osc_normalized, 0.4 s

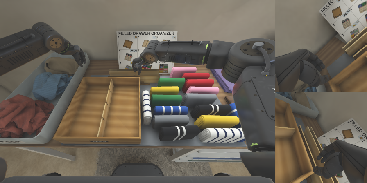R 616 3 145, 2 2 -100, 83 56 3, 18, tips 13 24 104, 18 54 105, 3 55 105, -11 55 102, -23 56 91. L 606 301 212, -1 0 -100, -100 1 1, 18, tips 13 -24 104, 18 -54 105, 3 -55 105, -10 -55 102, -23 -57 92. Base. Head 0 50. Camera 131 2 549, 64 0 -77, 0 -100 0

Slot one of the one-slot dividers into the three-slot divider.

[0.308, -0.279, -0.004, 0.002, 0.019, -0.455, 0.55, 0.000, 0.000, 0.000, 0.000, 0.000, 0.000, 0.000, 0.000, 0.000, 0.000, 0.000, 0.000, 0.000, 0.000, 0.000, 0.315, -0.441, -0.181, 0.000, 0.000, 0.000, 0.56, 0.000, 0.000, 0.000, 0.000, 0.000, 0.000, 0.000, 0.000, 0.000, 0.000, 0.000, 0.000, 0.000, 0.000, 0.000, 0.000, 0.000, 0.000, 0.000, 0.000]
